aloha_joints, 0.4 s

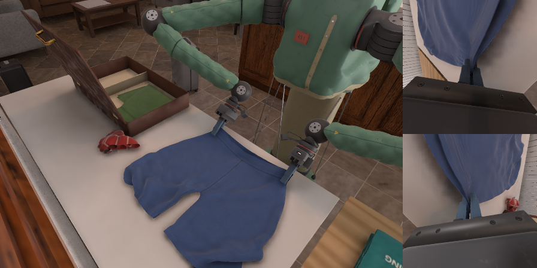R joints 85 42 -125 140 13 -87 26, 550 -129 32, 71 -1 -70, 70 -1 71, 5. L joints 75 60 -115 142 8 -78 10, 551 219 33, 71 0 -71, -71 0 -71, 3. Torso joints 684. Base. Camera 1146 394 736, -52 -53 -67, -72 69 1
[1.304, 1.044, -1.999, 2.476, 0.134, -1.362, 0.179, 0.03, 1.483, 0.728, -2.187, 2.446, 0.224, -1.516, 0.451, 0.04, 0.684, 0.000, 0.000, 0.000]

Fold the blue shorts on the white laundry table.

[1.303, 1.043, -1.998, 2.474, 0.133, -1.361, 0.180, 0.00, 1.482, 0.730, -2.187, 2.443, 0.223, -1.513, 0.450, 0.06, 0.684, 0.000, 0.000, 0.000]
